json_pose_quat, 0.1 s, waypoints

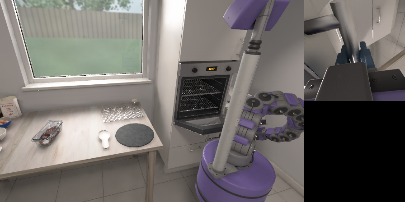R 332 -449 880, 86 14 -49, -50 0 -87, 26. Base. Camera -491 629 1649, 86 -27 -43, -28 -96 4
{"arm": {"position": [0.332, -0.449, 0.880], "rotation": [0.397, -0.636, 0.584, -0.310], "gripper": 0.026}, "base": [0.000, 0.000, 0.000]}

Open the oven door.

{"arm": {"position": [0.323, -0.448, 0.837], "rotation": [0.417, -0.622, 0.570, -0.338], "gripper": 0.000}, "base": [0.000, 0.001, 0.000]}
